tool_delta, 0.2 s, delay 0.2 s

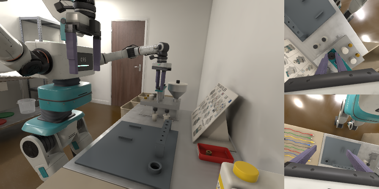R -194 47 528, 0 100 0, 22 0 97, 128. L 128 184 976, 0 100 0, -67 0 74, 29. Base. Camera 394, 1 24 97, 100 -6 0

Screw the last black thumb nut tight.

R500500500 L501499501500500610471 B500500500
